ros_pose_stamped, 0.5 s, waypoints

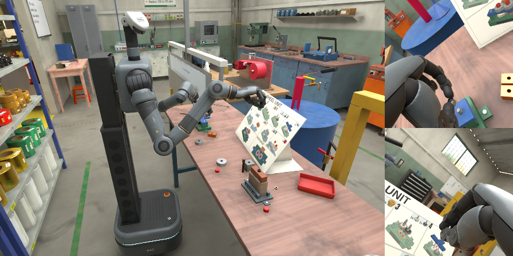R 609 -338 1117, 63 -13 -77, 75 -16 64, 0, tips 16 41 123, 24 52 125, 6 50 124, -13 41 61. L 436 47 915, 4 -2 -100, -99 -14 -4, 1, tips 17 -32 108, 25 -55 109, 6 -45 65, -13 -42 58. Base. Camera 147 -1239 1485, 14 89 -44, 98 -17 -3
right_pose: {position: {x: 0.6086, y: -0.3380, z: 1.1175}, orientation: {x: 0.730, y: 0.593, z: 0.213, w: 0.265}}
right_gripper: {position: 0.0000}
right_thumb: {thumb_x: 0.0165, thumb_y: 0.0413, thumb_z: 0.1227}
right_index: {index_x: 0.0239, index_y: 0.0523, index_z: 0.1250}
right_middle: {middle_x: 0.0056, middle_y: 0.0503, middle_z: 0.1243}
right_ring: {ring_x: -0.0133, ring_y: 0.0415, ring_z: 0.0608}
left_pose: {position: {x: 0.4364, y: 0.0470, z: 0.9149}, orientation: {x: -0.755, y: 0.655, z: -0.021, w: 0.007}}
left_gripper: {position: 0.0011}
left_thumb: {thumb_x: 0.0171, thumb_y: -0.0324, thumb_z: 0.1075}
left_index: {index_x: 0.0247, index_y: -0.0551, index_z: 0.1095}
left_middle: {middle_x: 0.0056, middle_y: -0.0449, middle_z: 0.0647}
left_ring: {ring_x: -0.0135, ring_y: -0.0422, ring_z: 0.0584}
base: {forward: 0.0000, left: 0.0000, turn_left: 0.000}

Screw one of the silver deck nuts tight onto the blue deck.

right_pose: {position: {x: 0.6086, y: -0.3378, z: 1.1174}, orientation: {x: 0.730, y: 0.593, z: 0.212, w: 0.265}}
right_thumb: {thumb_x: 0.0169, thumb_y: 0.0439, thumb_z: 0.1218}
right_index: {index_x: 0.0239, index_y: 0.0502, index_z: 0.1240}
right_middle: {middle_x: 0.0056, middle_y: 0.0489, middle_z: 0.1235}
right_ring: {ring_x: -0.0133, ring_y: 0.0415, ring_z: 0.0607}
left_pose: {position: {x: 0.4330, y: 0.0495, z: 0.9051}, orientation: {x: -0.756, y: 0.654, z: 0.002, w: 0.002}}
left_gripper: {position: 0.0000}
left_thumb: {thumb_x: 0.0181, thumb_y: -0.0374, thumb_z: 0.1056}
left_index: {index_x: 0.0247, index_y: -0.0503, index_z: 0.1062}
left_middle: {middle_x: 0.0056, middle_y: -0.0449, middle_z: 0.0646}
left_ring: {ring_x: -0.0132, ring_y: -0.0414, ring_z: 0.0590}
